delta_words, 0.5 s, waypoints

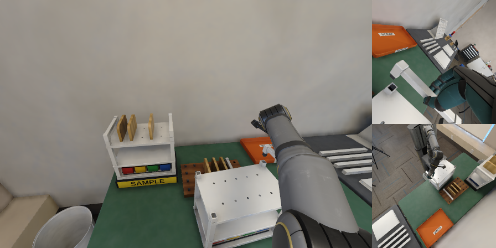R 341 386 397, 0 100 1, 98 -1 21, 11, tips 12 27 104, 16 50 106, 3 51 105. Base. Camera 1439, 0 52 86, 100 0 0

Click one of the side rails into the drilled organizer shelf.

R left 6 near 19 tipaway 0 close 11t502519493i500485494m500494498 B500500500
